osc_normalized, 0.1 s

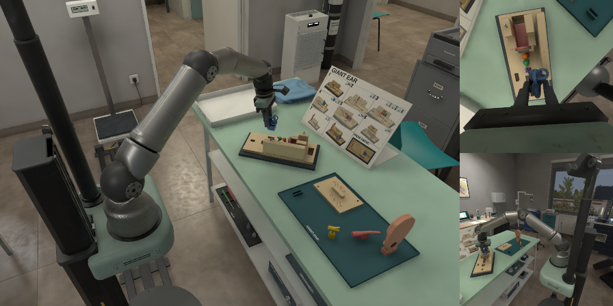R 647 250 165, 11 -13 -98, -73 -68 1, 27. Base. Camera 47 -720 920, 31 71 -63, 91 -42 -2

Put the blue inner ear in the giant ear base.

[-0.005, 0.054, -0.127, -0.003, 0.002, 0.026, 1.00, 0.000, 0.000, 0.000]
